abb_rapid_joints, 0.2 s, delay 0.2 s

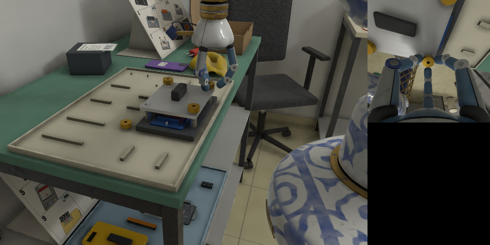R joints -7 46 -75 117 52 61 26, 320 -302 934, -1 0 -100, -50 -87 1, 26, tips 0 -23 146, 17 12 145, -19 8 145. Torso joints 536. Base. Camera 326 355 1208, 8 -86 -51, -100 -9 -1
MoveAbsJ [-6.8,46.3,-74.8,116.7,52.3,61.1,26.3], vmax, fine, tool0;
g_MoveTo 26.3;
Set_thumb [0.0,-22.6,145.9];
Set_index [16.5,11.5,145.0];
Set_middle [-18.8,8.5,145.0];
Set_torso [535.7];
Set_base [0.0,0.0,0.0];

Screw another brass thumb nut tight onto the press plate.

MoveAbsJ [-2.8,37.9,-65.9,116.6,42.8,54.5,-14.6], vmax, fine, tool0;
g_MoveTo 25.8;
Set_thumb [0.0,-23.0,145.7];
Set_index [16.2,10.1,144.7];
Set_middle [-19.2,8.8,144.4];
Set_base [0.2,0.1,0.0];
